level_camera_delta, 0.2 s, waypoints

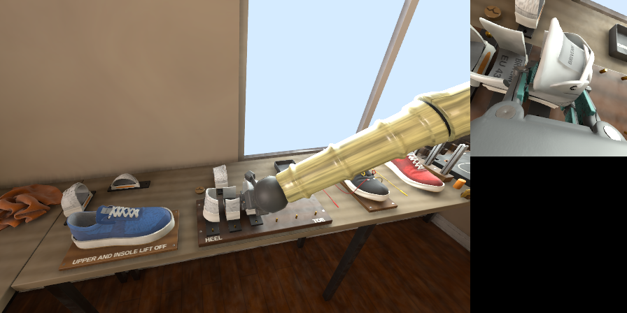R 60 509 495, -12 76 64, 98 -1 19, 49. Camera 565, 0 55 84, 100 0 0

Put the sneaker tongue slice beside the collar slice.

R500506500500500500490
